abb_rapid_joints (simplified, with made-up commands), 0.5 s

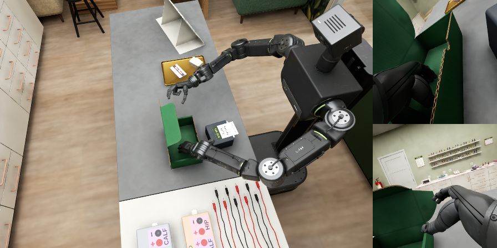R joints 34 48 -40 104 15 -25 104, 628 -171 175, 51 76 -41, 86 -43 27, 60, tips 12 3 105, 20 76 105, 5 76 105, -8 34 55, -18 32 50. L joints 76 26 -97 70 87 -36 -8, 615 51 14, 1 -1 -100, -63 78 -1, 46, tips 12 -11 104, 17 -71 105, 3 -69 105, -11 -70 102, -23 -72 92. Torso joints 692. Base. Camera 679 547 1156, -6 -50 -86, -98 20 -4
T_ROB_R: MoveAbsJ [33.6,47.7,-40.2,103.9,14.9,-25.3,104.0], v10, fine, tool0;
T_ROB_R: g_MoveTo 60.2;
T_ROB_R: Set_thumb [12.2,2.9,104.6];
T_ROB_R: Set_index [20.4,75.6,105.3];
T_ROB_R: Set_middle [5.3,75.8,104.9];
T_ROB_R: Set_ring [-8.4,33.7,55.2];
T_ROB_R: Set_little [-18.0,32.5,49.7];
T_ROB_L: MoveAbsJ [75.5,25.5,-96.7,69.6,86.9,-36.2,-7.8], v10, fine, tool0;
T_ROB_L: g_MoveTo 46.1;
T_ROB_L: Set_thumb [12.4,-11.1,103.8];
T_ROB_L: Set_index [17.3,-70.9,105.3];
T_ROB_L: Set_middle [3.0,-68.8,104.8];
T_ROB_L: Set_ring [-10.7,-69.8,102.3];
T_ROB_L: Set_little [-22.8,-72.2,92.0];
Set_torso [692.4];
Set_base [0.0,0.0,0.0];

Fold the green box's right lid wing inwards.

T_ROB_R: MoveAbsJ [35.5,31.9,-34.9,86.5,12.2,-26.4,113.1], v150, fine, tool0;
T_ROB_R: g_MoveTo 60.4;
T_ROB_R: Set_thumb [12.2,3.0,104.6];
T_ROB_R: Set_index [20.4,75.8,105.3];
T_ROB_R: Set_middle [5.3,75.6,104.9];
T_ROB_R: Set_ring [-8.7,34.6,54.4];
T_ROB_R: Set_little [-17.8,32.4,49.7];
T_ROB_L: MoveAbsJ [74.5,24.9,-96.9,68.3,87.2,-35.9,-8.8], v20, fine, tool0;
T_ROB_L: g_MoveTo 45.5;
T_ROB_L: Set_thumb [13.0,-11.0,104.6];
T_ROB_L: Set_index [17.3,-68.7,105.7];
T_ROB_L: Set_middle [3.0,-68.4,105.0];
T_ROB_L: Set_ring [-10.7,-70.0,102.3];
T_ROB_L: Set_little [-22.8,-71.5,91.9];
Set_torso [691.2];
Set_base [0.0,-0.1,0.0];
